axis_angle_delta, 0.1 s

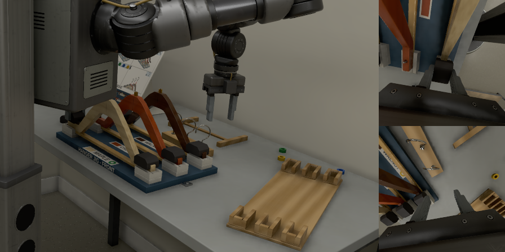R 401 -360 963, 0 0 -100, 74 -67 0, 58. L 299 67 903, 0 0 -100, -91 42 0, 37. Base. Camera -892 -789 1359, 88 36 -30, 40 -91 9

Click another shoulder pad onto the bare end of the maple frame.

right position: 0.0 0.0 0.0
left position: 0.0 0.1 -0.4; gripper: 0.0
